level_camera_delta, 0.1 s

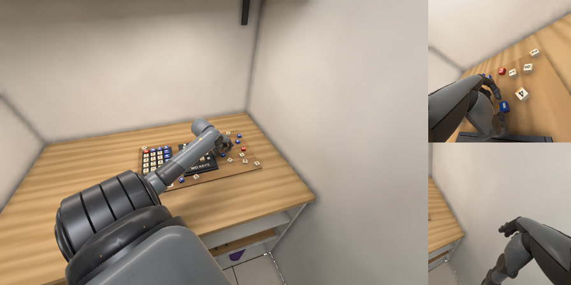R 339 199 133, 0 100 0, 77 0 64, 96, tips 17 -13 122, 29 106 123, 6 107 125, -18 107 121. L 40 584 573, -1 100 0, -74 -1 -67, 14, tips 17 -25 107, 26 -68 109, 6 -43 75, -13 -40 67. Base. Head 50 42. Camera 607, 0 67 75, 100 0 0

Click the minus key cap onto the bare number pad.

R500500500 L500508500500500500492t500495500i499508500m500500500r500500500 B500500500
